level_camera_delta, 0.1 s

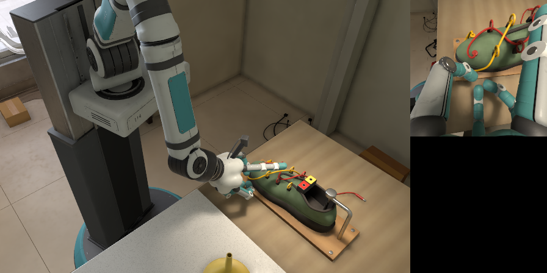R 119 764 634, 62 69 37, -12 55 -83, 16, tips 0 -16 132, 111 -36 131, 9 13 133, -10 13 133, -109 -35 133. Base. Camera 825, 0 69 73, 100 0 0

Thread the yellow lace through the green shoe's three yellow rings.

R494506504503497497500t500500500i502499498m500500500r500500500l496499496 B500500500
